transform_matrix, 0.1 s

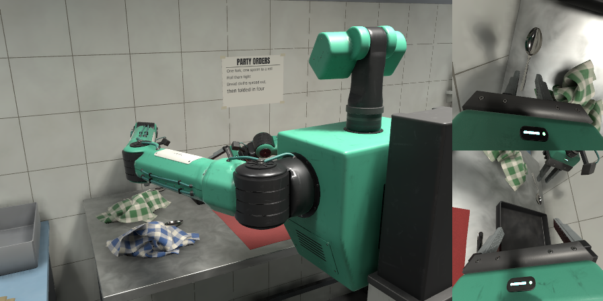R 698 26 105, 58 61 -54, 67 1 74, 110. L 864 255 69, 28 1 -96, -96 -6 -28, 34. Base. Camera -508 642 567, 85 -46 -27, -48 -87 -3
right matrix: -0.458 0.675 0.579 0.698 0.789 0.009 0.614 0.026 0.409 0.738 -0.537 0.105; gripper: 0.110
left matrix: 0.063 -0.958 0.278 0.864 -0.998 -0.062 0.011 0.255 0.007 -0.278 -0.960 0.069; gripper: 0.034
base: 0.000 0.000 0.000

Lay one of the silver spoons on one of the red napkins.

right matrix: -0.248 0.842 0.479 0.688 0.878 -0.013 0.478 0.015 0.409 0.540 -0.736 0.075
left matrix: 0.063 -0.959 0.278 0.864 -0.998 -0.062 0.011 0.255 0.007 -0.278 -0.961 0.069
